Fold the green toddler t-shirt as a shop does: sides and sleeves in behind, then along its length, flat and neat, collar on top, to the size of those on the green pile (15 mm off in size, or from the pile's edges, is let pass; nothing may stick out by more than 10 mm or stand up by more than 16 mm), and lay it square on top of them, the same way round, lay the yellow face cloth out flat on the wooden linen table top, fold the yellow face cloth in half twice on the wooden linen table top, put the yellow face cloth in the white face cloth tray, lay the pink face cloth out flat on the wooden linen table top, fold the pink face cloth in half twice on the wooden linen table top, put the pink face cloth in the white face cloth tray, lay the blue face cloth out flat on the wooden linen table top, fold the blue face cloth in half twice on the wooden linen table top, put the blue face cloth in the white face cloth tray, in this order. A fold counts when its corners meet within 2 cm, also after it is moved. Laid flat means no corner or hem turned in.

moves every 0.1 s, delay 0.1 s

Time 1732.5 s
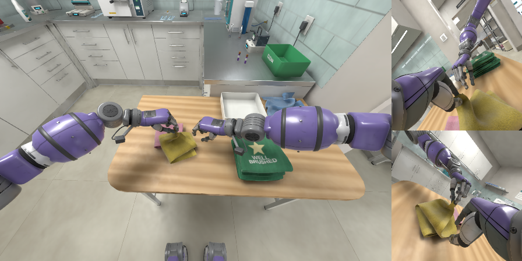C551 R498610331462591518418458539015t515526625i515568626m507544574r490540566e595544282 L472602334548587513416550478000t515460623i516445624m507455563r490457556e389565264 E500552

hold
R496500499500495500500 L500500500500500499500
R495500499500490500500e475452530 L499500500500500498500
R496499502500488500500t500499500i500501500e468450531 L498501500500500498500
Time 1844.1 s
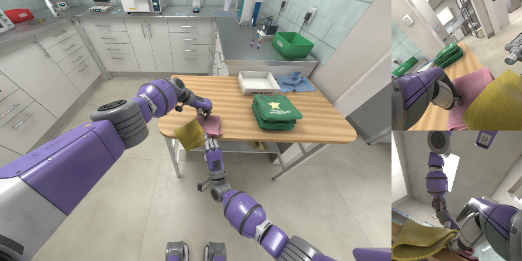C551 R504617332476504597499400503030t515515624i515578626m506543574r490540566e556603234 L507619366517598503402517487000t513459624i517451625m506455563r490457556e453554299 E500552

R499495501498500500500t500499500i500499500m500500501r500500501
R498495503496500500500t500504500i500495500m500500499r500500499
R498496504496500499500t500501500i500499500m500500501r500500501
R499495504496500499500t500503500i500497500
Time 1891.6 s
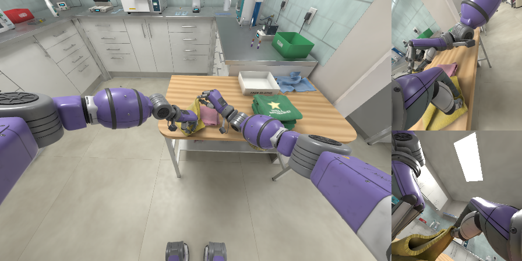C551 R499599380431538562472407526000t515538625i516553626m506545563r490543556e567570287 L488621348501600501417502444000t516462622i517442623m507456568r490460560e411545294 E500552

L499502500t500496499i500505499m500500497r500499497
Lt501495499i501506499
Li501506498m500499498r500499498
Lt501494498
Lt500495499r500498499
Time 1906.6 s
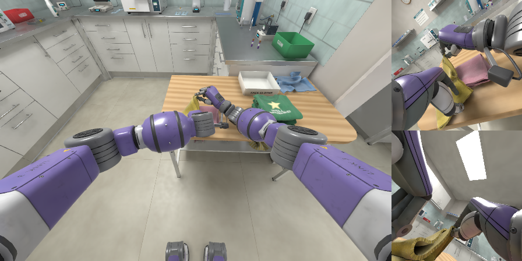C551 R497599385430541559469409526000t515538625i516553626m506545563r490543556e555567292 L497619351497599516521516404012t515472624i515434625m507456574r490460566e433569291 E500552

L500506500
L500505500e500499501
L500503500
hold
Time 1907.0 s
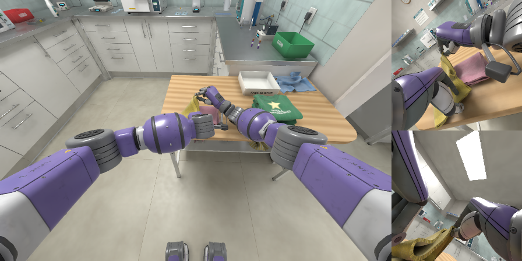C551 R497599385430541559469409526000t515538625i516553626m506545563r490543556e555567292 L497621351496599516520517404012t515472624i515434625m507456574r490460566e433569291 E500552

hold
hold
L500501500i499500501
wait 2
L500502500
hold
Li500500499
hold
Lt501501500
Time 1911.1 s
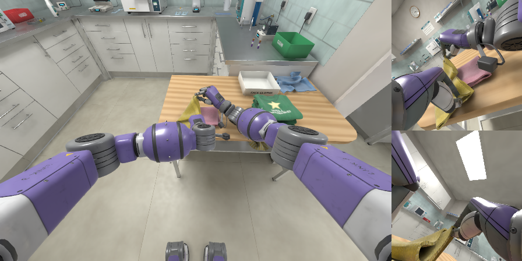C551 R497599385430541559469409526000t515538625i516553626m506545563r490543556e555567292 L497620348494595529518530406000t516460622i517443624m507455562r490457556e432571289 E500552

L501499498510500502500
L501499498511500502500
L501499498510500502500e503502499
L500499498507500502500
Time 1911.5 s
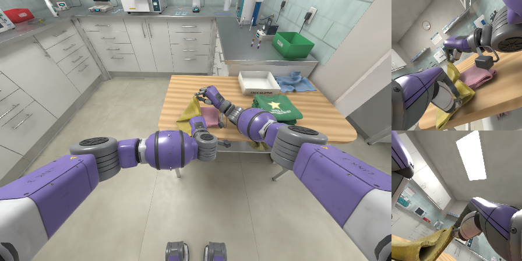C551 R497599385430541559469409526000t515538625i516553626m506545563r490543556e555567292 L498619348492590544517544412000t516460622i517443624m507455562r490457556e433574287 E500552

hold
L500500500
hold
L500501500500501499500
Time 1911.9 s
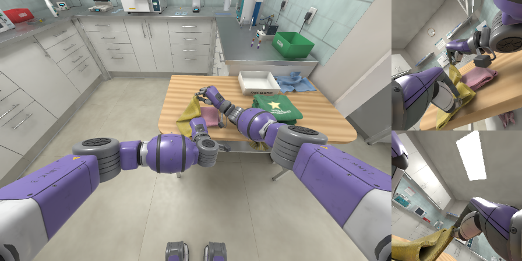C551 R497599385430541559469409526000t515538625i516553626m506545563r490543556e555567292 L498619348490587549516550415000t516460622i517443624m507455562r490457556e434574288 E500552

L500500499500504497500
L499500499500507495500
L498500499500509494500
L498501498500510494500
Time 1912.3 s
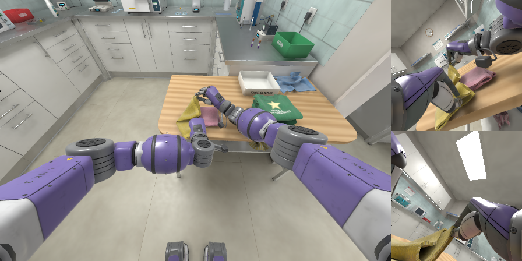C551 R497599385430541559469409526000t515538625i516553626m506545563r490543556e555567292 L498619347498587550513549414000t516460622i517443624m507455562r490457556e430574287 E500552

L499500498501510494500
L499500499501510494500
L499500499500510494500
L499501499500510494500e482493497
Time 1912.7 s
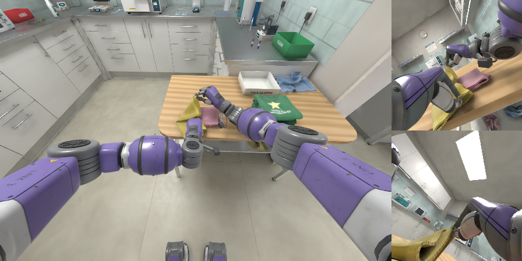C551 R497599385430541559469409526000t515538625i516553626m506545563r490543556e555567292 L498619347514586549504549413000t516460622i517443624m507455562r490457556e420572285 E500552

L499500499500510493500
L499500499501509494500
L499500499500506496500
hold
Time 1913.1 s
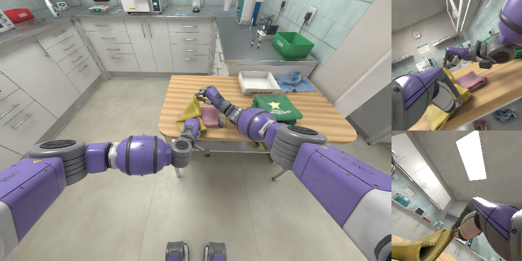C551 R497599385430541559468409526000t515538625i516553626m506545563r490543556e555567292 L498619346525584548497550413000t516460622i517443624m507455562r490457556e415570284 E500552

hold
hold
L500501499t500493498i501510497m500500501r500500501
Lt501482492i503520491m500500502
Lt503472485i506529484m500500501
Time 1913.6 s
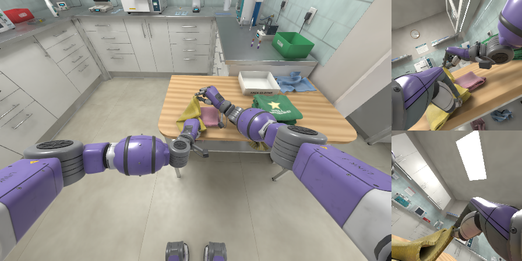C551 R497599385430541559469409526000t515538625i516553626m506545563r490543556e555567292 L498619346527584547497549413000t516460622i516444624m507455563r490457556e414570283 E500552

Lt502475487i504526486
Lt501481492i501521490m500500499
L500499501t502483493i503519492r500500499
Lt501489496i502514495m500500502r500501502
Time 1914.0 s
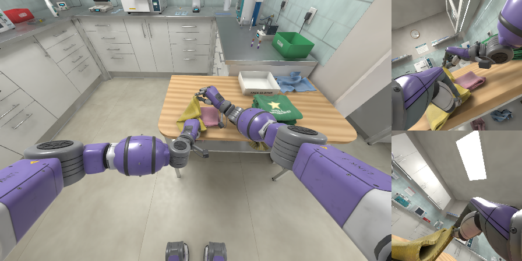C551 R497599385430541559469409526000t515538625i516553626m506545563r490543556e555567292 L498619346527584547497549413000t515459622i516444624m507455563r490457556e414570283 E500552

L500499501t501501500i501503499m499502506r500502506
L500499499t500510502i499493501m499500507r500502508
L500498497t500509502i499494501m500500504r500502507
L500498496t499513502i498489501m500500502r500500504
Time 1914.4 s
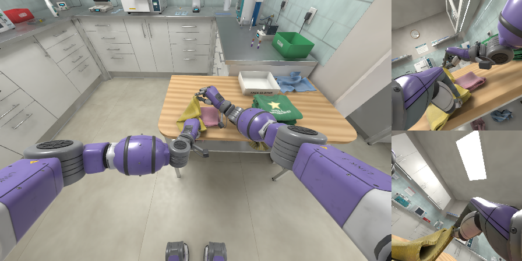C551 R497599385430541559469409526000t515538625i516553626m506545563r490543556e555567292 L498619346527584547497549413001t515464623i516441625m506456569r490460563e414570283 E500552

L500497495t500507501i499493501m500500502r500500502
L499493493i500496500m500500502
L497488492m500500502
L496485491m500500502e493493501
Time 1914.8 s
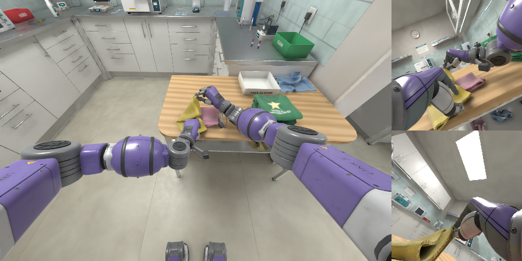C551 R497599385430541559469409526000t515538625i516553626m506545563r490543556e555567292 L498617343527584547497549413013t515473625i515434625m506456572r490460566e413570283 E500552

L497485492e493493502
L498491494m500500502e496495501
hold
hold
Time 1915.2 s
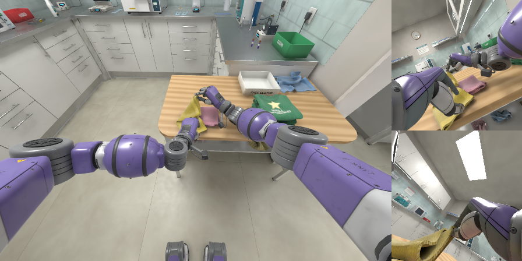C551 R497599386430541559469409526000t515538625i516553626m506545563r490543556e556567292 L497612340526584547497549413014t515473625i515433625m506456574r490460566e410567283 E500552

hold
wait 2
L498497499499502502500
L496495498498504503500
L494493497496506504500
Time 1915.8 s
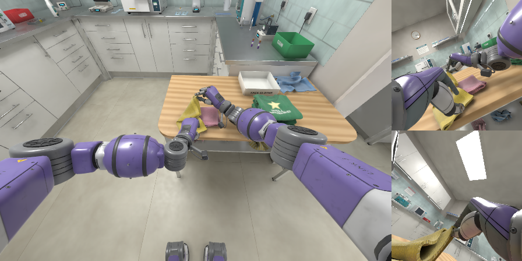C551 R497599385430541559469409526000t515538625i516553626m506545563r490543556e555567292 L496612340526585546496549413014t515473625i515433625m506456574r490460566e410567283 E500552

L493494496495507505500
L492492497495508505500
L491492498494509506500
L490491498493510506500
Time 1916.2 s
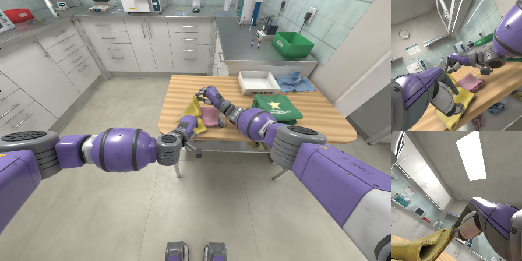C551 R497599385430541559469409526000t515538625i516553626m506545563r490543556e555567292 L494609339524589539484543411014t515473625i515433625m506456574r490460566e405561284 E500552

L489491499493511507500
R501500498500501500500 L488492499493511507500
R502500495500502500500 L489493501493511507500e490469505
R503501493500503500500 L488493503494512507500e491468504
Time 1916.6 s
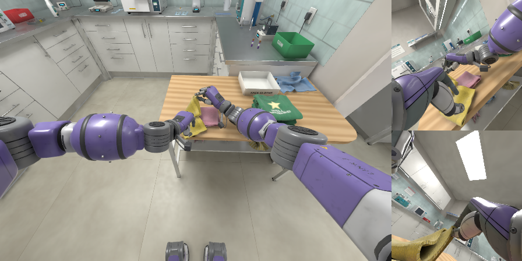C551 R497599385430541559469409526000t515538625i516553626m506545563r490543556e558568291 L489605338520595525466531411014t515473625i515433625m506456574r490460566e399548285 E500552

R503501492501504500500 L487493504495514507500
R503500491501504501500 L485493505496515506500
R503501489500504501500 L484494507497515505500
R503500489500504501500 L484495508498515504500
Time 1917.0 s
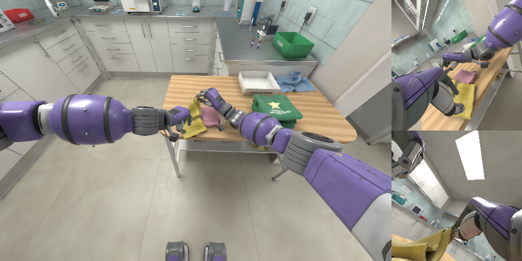C551 R498599382433540563471408527000t515538625i516553626m506545563r490543556e566571287 L483603339515598516446522418014t515473625i515433625m506456574r490460566e395536285 E500552

R503500489501505501500 L484495508498515504500
R503500488501505501500 L484496509498514504500
R504499488501505501500 L485496509498514504500
R503500489501505501500 L488497508498512504500e513465508
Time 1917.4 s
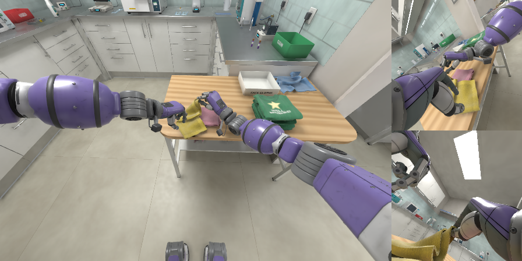C551 R500599377437539568474408528000t515538625i516553626m506545563r490543556e571575281 L476601342513599511430516431014t515473625i515433625m506456574r490460566e396522287 E500552

R503500490501505500500 L490497506498510503500e514469507
R502500490500505500500 L491500506499508503500e512481506
R502500489500505501500 L492499508500509503500e503499502
R502501487500506501500 L494500506499509502500
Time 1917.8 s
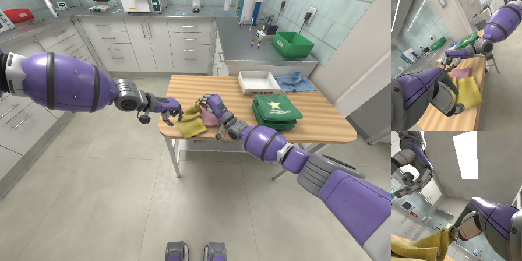C551 R501599374442538572476408529000t515538625i516553626m506545563r490543556e574578276 L472600345510599508421513440014t515473625i515433625m506456574r490460566e400514289 E500552

R501502487501506500500 L495500504499509501500
R501503487501506500500 L495500503499507500500
R501503487500507500500 L498500501500504500500
R502504487500507500500 L499500500
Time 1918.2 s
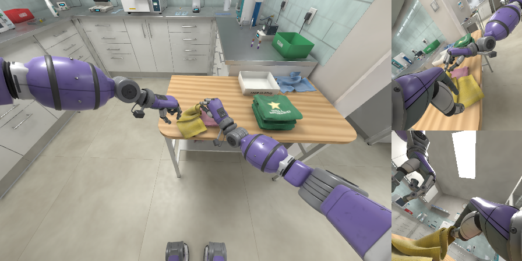C551 R502600369448537577479407531000t515538625i516553626m506545563r490543556e574584268 L470600347509599506414510449014t515473625i515433625m506456574r490460566e397522288 E500552

R501504487500507500500
R501506487500507500500
R500506487500507500500
R501506488500506501500
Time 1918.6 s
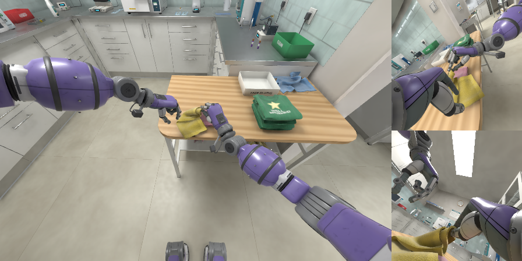C551 R502602364456538581482407533000t515538625i516553626m506545563r490543556e572591259 L470600347509599506414510450014t515473625i515433625m506456574r490460566e397523287 E500552

R501506488500506500500
R501506489501507500500e492511483
R500508488500507500500e491511483
R500509489500506500500e490510484
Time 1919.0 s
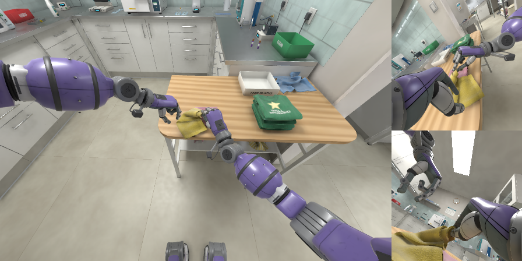C551 R503604359463537585485407534000t515538625i516553626m506545563r490543556e568596251 L470600347509599506414511450014t515473625i515433625m506456574r490460566e397523287 E500552

R500509490500506500500
R499509490500506500500
R499509491500505500500
R500510492500505500500
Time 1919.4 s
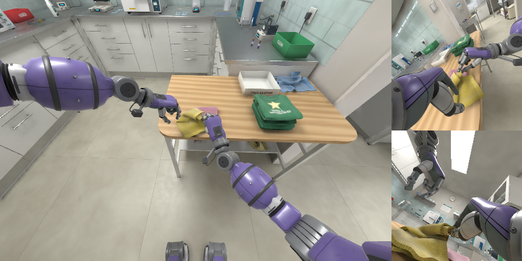C551 R503608354472538588488407536000t515538625i516553626m506545563r490543556e563600243 L470600347509599506414510450014t515473625i515433625m506456574r490460566e397522287 E500552

R500510493500505500500
R499509494500504500500
R500509494500504500500
R500509495500504500500
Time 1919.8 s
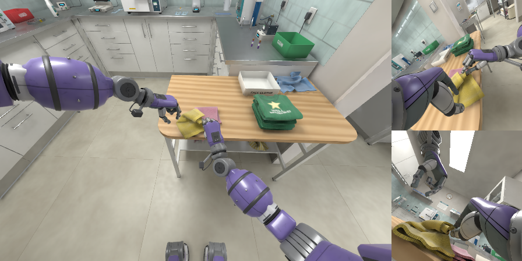C551 R504612351477538590491407536000t515538625i516553626m506545563r490543556e559602240 L470600347509599506414510450014t515473625i515433625m506456574r490460566e397522287 E500552

R499509496500503500500
R499507497500502500500
hold
hold
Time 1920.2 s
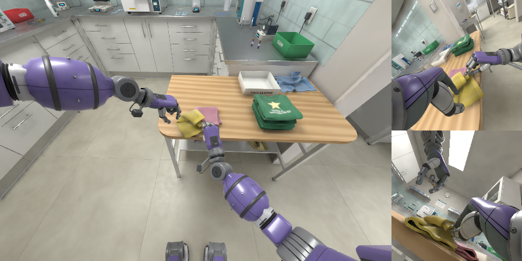C551 R504615350481537591492407537000t515538625i516553626m506545563r490543556e557602239 L470600347509599506414510450014t515473625i515433625m506456574r490460566e397522287 E500552

R500500500
hold
R500499501
R500496502500499500500
R501492504500498500500
R501490505500498500500
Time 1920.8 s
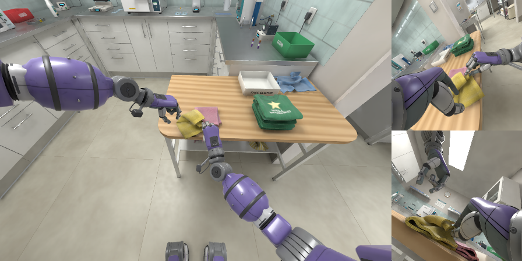C551 R503614350481538591492407537000t515538625i516553626m506545563r490543556e557602239 L470600347509599506414510450014t515473625i515433625m506456574r490460566e397522287 E500552

R501489505500497500500
R500488506500497500500
R501488507500496500500
R500488508500495500500
